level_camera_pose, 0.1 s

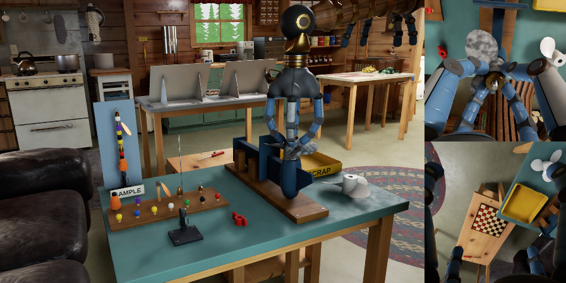R 535 16 1114, 0 100 0, -100 0 -1, 195, tips 0 -110 179, 109 0 179, 0 109 179, -109 0 179. L 202 245 837, -1 100 0, 31 0 95, 35, tips 0 27 180, 28 1 179, 0 -28 180, -27 0 180. Camera 439, -1 29 96, 100 3 0
R634504528500600500400500499195t500500500i500500500m500500500r500500500 L550561459499600500531500595035t500500500i500500500m500500500r500500500

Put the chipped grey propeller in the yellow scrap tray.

L550561459499600500531500595020t500491496i492499496m500509495r509500496
